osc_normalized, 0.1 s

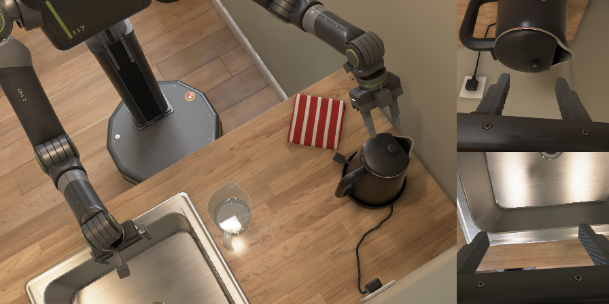R 641 -233 189, 0 0 -100, 0 -100 0, 110. L 732 459 291, 62 -3 -78, 5 100 0, 55. Camera 1033 -22 1508, -34 10 -94, 50 86 -9

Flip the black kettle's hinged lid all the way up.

[0.000, 0.000, 0.000, 0.000, 0.000, 0.000, -1.00, 0.002, 0.004, 0.002, 0.000, 0.000, 0.000, -0.01]
